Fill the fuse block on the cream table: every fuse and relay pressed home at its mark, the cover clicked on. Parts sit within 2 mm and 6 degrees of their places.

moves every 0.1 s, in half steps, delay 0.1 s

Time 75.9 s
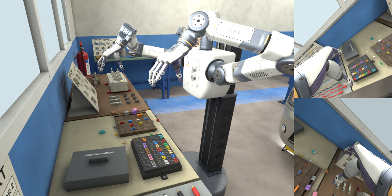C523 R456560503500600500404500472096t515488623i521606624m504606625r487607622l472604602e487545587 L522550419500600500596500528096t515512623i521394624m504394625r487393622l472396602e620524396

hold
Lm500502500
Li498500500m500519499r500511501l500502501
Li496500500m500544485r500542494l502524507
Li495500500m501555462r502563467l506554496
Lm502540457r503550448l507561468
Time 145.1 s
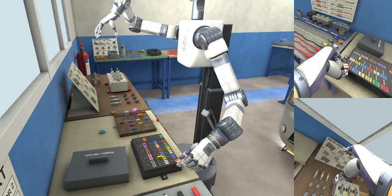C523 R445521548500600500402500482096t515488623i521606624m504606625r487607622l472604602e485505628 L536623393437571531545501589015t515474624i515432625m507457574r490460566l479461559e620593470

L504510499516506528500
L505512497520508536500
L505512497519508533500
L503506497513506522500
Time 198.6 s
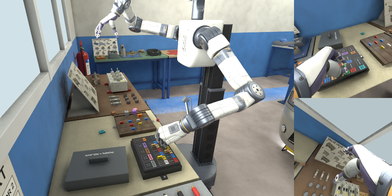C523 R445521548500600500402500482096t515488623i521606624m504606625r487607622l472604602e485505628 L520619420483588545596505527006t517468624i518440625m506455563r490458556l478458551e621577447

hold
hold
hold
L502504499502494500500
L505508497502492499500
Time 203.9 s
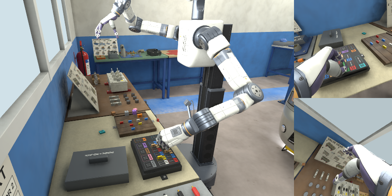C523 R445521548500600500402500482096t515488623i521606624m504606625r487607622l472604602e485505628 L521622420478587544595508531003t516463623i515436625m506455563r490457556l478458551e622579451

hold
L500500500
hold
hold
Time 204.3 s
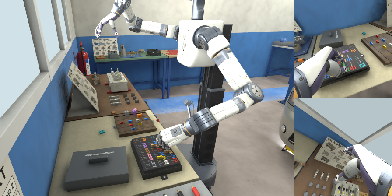C523 R445521548500600500402500482096t515488623i521606624m504606625r487607622l472604602e485505628 L521622420478587544595508531003t515463623i515436625m506455563r490457556l478458551e622579450

hold
Lt500476489i507535483
Lt500493498i502511497
Lt500501500i500499500
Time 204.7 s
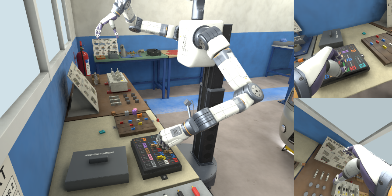C523 R445521548500600500402500482096t515488623i521606624m504606625r487607622l472604602e485505628 L521622420478587544595508531004t515465623i515437625m506455563r490457556l478458551e622579450

Lt500502499i500496500
Li500496500
hold
L500496500498500500500t500501500i500498500
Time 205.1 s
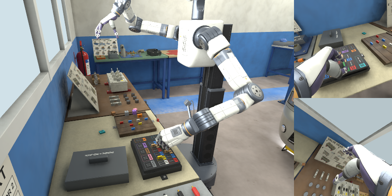C523 R445521548500600500402500482096t515488623i521606624m504606625r487607622l472604602e485505628 L521622420478587544595508531008t516467622i515433625m506455563r490457556l478458551e622579450

L500482502495500497500t500505501i500501500m500501505r500502504l500501501
L500468502485500492500i500501500m500502507r500501504l501502505
L498468501467500484500t500505501m500502508r501503504l500501504
L495476503452500476500m500502504r500501505l500501503
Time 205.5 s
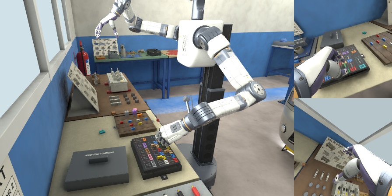C523 R445521548500600500402500482096t515488623i521606624m504606625r487607622l472604602e485505628 L522617420484593533595506531012t515472623i515433625m506457570r490459560l478460555e625575448

L494484501449502473500t500502501m500500502r500501505l500500502
L495492497454502477500m500500502r500499503
L496496493468502486500r500500502l501500502
L497498495483500494500m500499502r500500502
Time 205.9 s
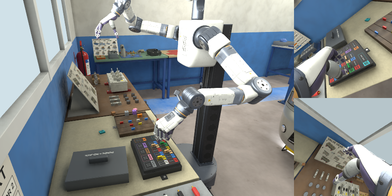C523 R445521548500600500402500482096t515488623i521606624m504606625r487607622l472604602e485505628 L521615418498600503596501529014t515474624i515433625m506458573r490460565l478460557e625570443

Ll500500502
Lm500499501
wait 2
Ll501501501
hold
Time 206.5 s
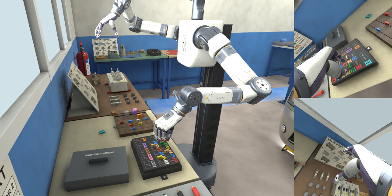C523 R445521548500600500402500482096t515488623i521606624m504606625r487607622l472604602e485505628 L521615418499600500596501529014t515474624i515433625m506457574r490460566l479461560e624570443

hold
L510502511508502492500t500499500
L516504518513502487500t500494499i500505499r500500499l500500499
L516506518513500487500t500499500i500499500l500499500
L512508511511500490500t500494499i500505499m500500499l500500499
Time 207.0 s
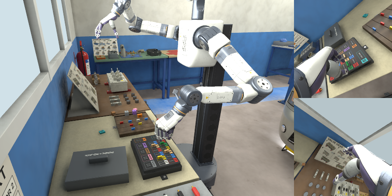C523 R445521548500600500402500482096t515488623i521606624m504606625r487607622l472604602e485505628 L524616421506600507596492528010t515471624i516435625m506457574r490460566l479461559e624568441

L505510505t500502501i500499501m500500501l500500501
L502512500t500502500
L500512500
L500514500i499498500
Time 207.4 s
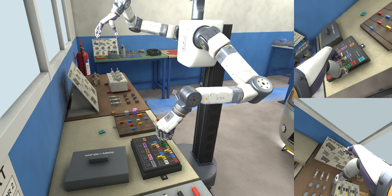C523 R445520548500600500402500482096t515488623i521606624m504606625r487607622l472604602e485505628 L524617421508599509596490528011t515472624i516436625m507457574r490460566l479461560e624568441

L502516499t500501500i499497500
L506518499i499496501
L505520497i499494501
L503520497i498493502
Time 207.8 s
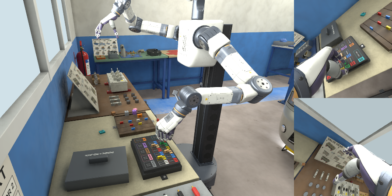C523 R445521549500600500402500482096t515488623i521606624m504606625r487607622l472604602e485505628 L524618422507599509596490528010t515473624i516439624m507457575r490460566l479461560e624569441

L501520496i498492502
L504520499i498490503
Li497488503
Li497486503
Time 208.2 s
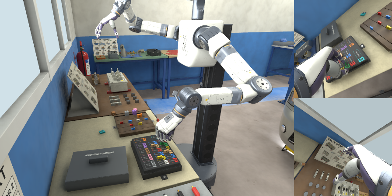C523 R445520549500600500402500482096t515488623i521606624m504606625r487607622l472604602e485505628 L524618422507599509596491528010t515473624i516440624m507457575r490460566l479461560e624569442

L505516497i497486503
L505510497i497485503
L502504499i498487502
L500498498
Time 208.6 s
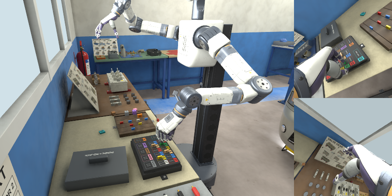C523 R445521548500600500402500482096t515488623i521606624m504606625r487607622l472604602e485505628 L524618422507599509596490528013t515473624i515433626m507457575r490460566l479461560e624569441

L500492498
L499488498t500501500i499493500
L494486492495500503500i501504499
L487490487490500508500i501509499
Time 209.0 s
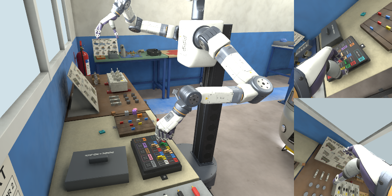C523 R445521548500600500402500482096t515488623i521606624m504606625r487607622l472604602e485505628 L524616421508599508596490528018t515473624i514424626m507457575r490460566l479461560e624568441

L485494484487500511500i501509499
L487496487487500511500
L492498490
L497500497495500503500
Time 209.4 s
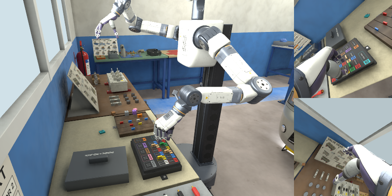C523 R445521548500600500402500482096t515488623i521606624m504606625r487607622l472604602e485505628 L521615418501600501596499528014t515474624i515432626m507457575r490460566l479461560e624570442

L500500500
hold
hold
L481502510t500505500i500495500
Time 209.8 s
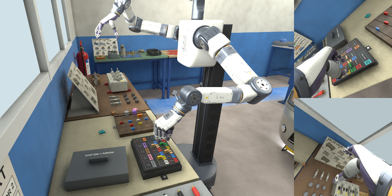C523 R445521548500600500402500482096t515488623i521606624m504606625r487607622l472604602e485505628 L521615418500600500596500528014t515474624i515432626m507457575r490460566l479461560e624570443

L460502521502496500500
L439502531500492500500
L425502539500492500500i500499500
L410502548500490500500
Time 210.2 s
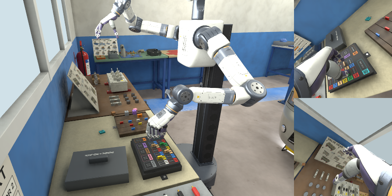C523 R445521548500600500402500482096t515488623i521606624m504606625r487607622l472604602e485505628 L510616424500600500595500532021t515478624i515428626m507457575r490460566l479461560e615574441

L399504554500488500500
L389504560500486500500
L385504561500486500500e377552534
L382502562500488502500
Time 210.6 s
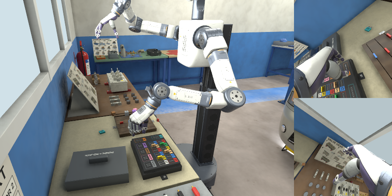C523 R445521548500600500402500482096t515488623i521606624m504606625r487607622l472604602e485505628 L488616436501600501591499541021t515478624i515428626m507457575r490460566l479461560e591584444

L386502563500488502500
L389502560500488500500
L396502557500488500500
L406506549500488502500
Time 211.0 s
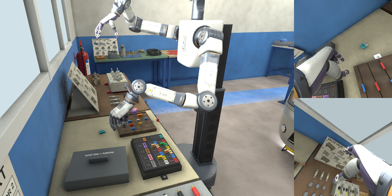C523 R445521548500600500402500482096t515488623i521606624m504606625r487607622l472604602e485505628 L465617448501600501587499549021t515478624i515428626m507457575r490460566l479461560e566589455

L417514546500490502500
L431522539500492502500
L443526532498492501500
L460528521
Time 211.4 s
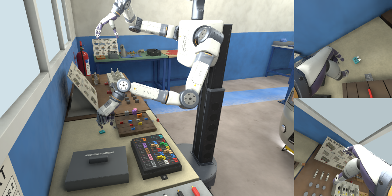C523 R445521548500600500402500482096t515488623i521606624m504606625r487607622l472604602e485505628 L450621457500600500584500555021t515478624i515428626m507457575r490460566l479461560e552588464

L472524516500496500500
L484518508500496500500
L491510504
hold
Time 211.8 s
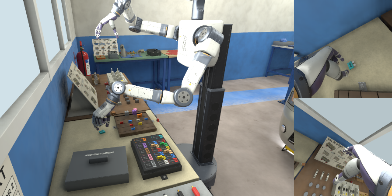C523 R445521548500600500402500482096t515488623i521606624m504606625r487607622l472604602e485505628 L445625459500600500582500557021t515478624i515428626m507457575r490460566l479461560e548588468

L500500500
hold
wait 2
L494512507
L488522514500498500500
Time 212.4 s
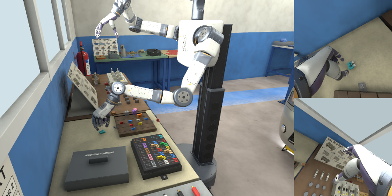C523 R445521548500600500402500482096t515488623i521606624m504606625r487607622l472604602e485505628 L445626459500600500582500557021t515478624i515428626m507457575r490460566l479461560e548588468

L488528516
L494526509500498500500
L497522503
L500516502
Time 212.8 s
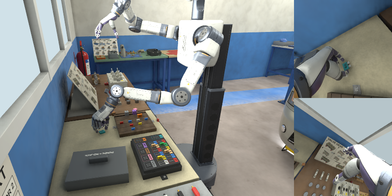C523 R445521548500600500402500482096t515488623i521606624m504606625r487607622l472604602e485505628 L443631461500600500582500558021t515478624i515428626m507457575r490460566l479461560e547589471

L500510500
hold
hold
Lt500495500i500505500
hold
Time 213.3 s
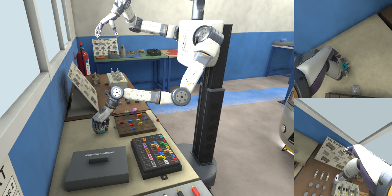C523 R445521548500600500402500482096t515488623i521606624m504606625r487607622l472604602e485505628 L443632461500600500582500558021t515478624i515428625m507457575r490460566l479461560e547589471

Li500506500
Lt500497500i500506499
Lt500497500i500507499
Lt500499500i500503499
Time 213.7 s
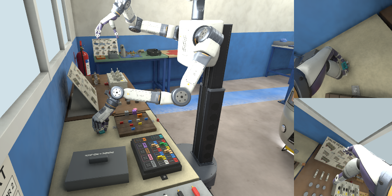C523 R445521548500600500402500482096t515488623i521606624m504606625r487607622l472604602e485505628 L443632461500600500582500558014t515474624i515433625m507457575r490460566l479461560e547589471

Lt500495499i501507499m500500498r500500499l500500499
Lt501490497i502511497m500500497r500500497l501500497
Lt501489497i502512497m500500497
Lt501489497i502512497m500500497r500500497l501499497
L500500500m500500497r500500497l501500497
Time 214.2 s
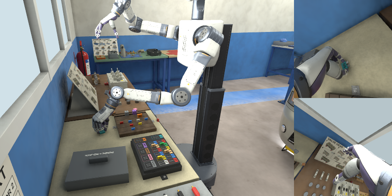C523 R445521548500600500402500482096t515488623i521606624m504606625r487607622l472604602e485505628 L443632461500600500582500558013t515473624i515434625m507457571r490460563l479461557e547589471

L500498500m500500497l500500498
L500496500m500500497r500500497l500500498
L500494500
L500494500m500500497r500499497l500499498
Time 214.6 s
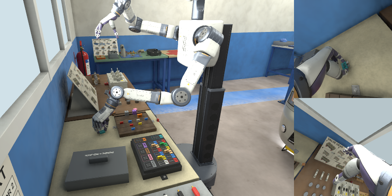C523 R445521548500600500402500482096t515488623i521606624m504606625r487607622l472604602e485505628 L443631461500600500582500558013t515473624i515434625m507457567r490460559l479460554e547589471

hold
Lm500500497l500499498
hold
Lm500499498r499499499l500499499
hold
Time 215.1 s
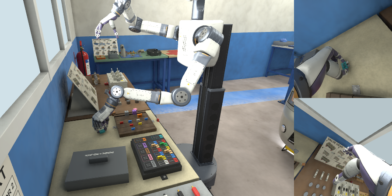C523 R445521548500600500402500482096t515488623i521606624m504606625r487607622l472604602e485505628 L443631461500600500582500558013t515473624i515434625m507456563r490459557l478459552e547589471

L500490500
L500476500m500499499r500498499
L502456499500496500500
L505438495500494500500
L523436483500492500500
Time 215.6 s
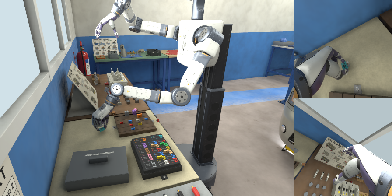C523 R445521548500600500402500482096t515488623i521606624m504606625r487607622l472604602e485505628 L444624461500600500581500559014t515473624i515434625m507455562r490457556l478458551e546588470

L550448463500490500500
L580468443500488500500
L595486428500488500500e582512450
L605496424500486498500e591508448
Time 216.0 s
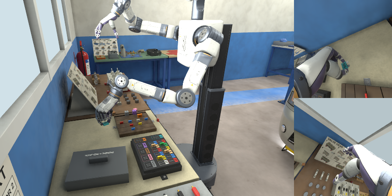C523 R445521548500600500402500482096t515488623i521606624m504606625r487607622l472604602e485505628 L455615452499600500576501565014t515473624i515434625m507455562r490457556l478458551e557590462

L605500422500486498500
L605500424500486500500
L607502423500486500500
L607502421500486498500
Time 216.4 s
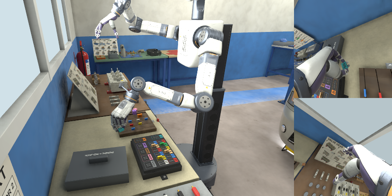C523 R445521548500600500402500482096t515488623i521606624m504606625r487607622l472604602e485505628 L477615436499600500569501572014t515473624i515434625m507455562r490457556l478458551e578590453

L605500422500486498500
L603500424500486500500
L605500422500486500500
L603500424500486498500
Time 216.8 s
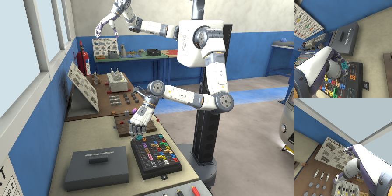C523 R445521548500600500402500482096t515488623i521606624m504606625r487607622l472604602e485505628 L499615420499600500562500579014t515473624i515434625m507455562r490457556l478458551e597587449

L600500427500488498500
L592500434500488500500
L584500440498488500500
L572502447498490500500
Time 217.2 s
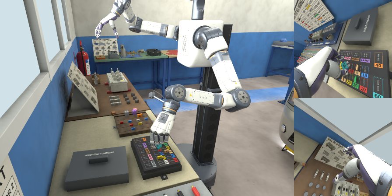C523 R445521548500600500402500482096t515488623i521606624m504606625r487607622l472604602e485505628 L519615405499600500554500584014t515473624i515434625m507455562r490457556l478458551e612583450

L563506453500492498500
L550512463500492498500
L538522472
L523528483498496500500
